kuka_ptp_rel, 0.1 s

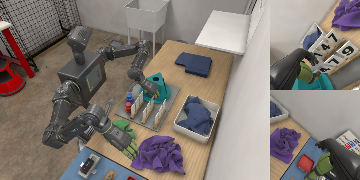R joints 98 60 -56 81 75 -96 17, 530 -408 297, 0 0 -100, 100 0 0, 96, tips 15 -12 123, 21 106 124, 4 106 125, -13 107 122, -28 104 102. L joints 104 22 -92 106 63 -94 72, 497 53 148, 3 26 -97, -100 9 -1, 25, tips 15 -27 124, 24 -67 126, 7 -67 125, -10 -40 66, -21 -39 60. Torso joints 369. Base. Camera 749 -729 1020, -31 64 -70, 92 40 -4

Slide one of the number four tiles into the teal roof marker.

L: PTP_REL {A1 -0.50, A2 0.04, A3 -0.31, A4 0.08, A5 -0.58, A6 0.34, A7 0.05}
L: GRIP(14.7)
